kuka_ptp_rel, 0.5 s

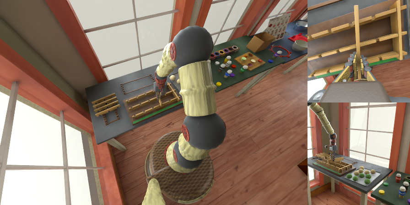R joints 11 10 36 104 1 30 -1, 500 -84 914, 0 1 -100, -18 -98 -1, 9. Torso joints 251. Base. Camera 39 164 1726, 46 -20 -87, -39 -92 0

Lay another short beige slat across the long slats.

PTP_REL {A1 7.91, A2 2.00, A3 -0.56, A4 -2.60, A5 0.41, A6 0.87, A7 -19.22}
GRIP(0.0)
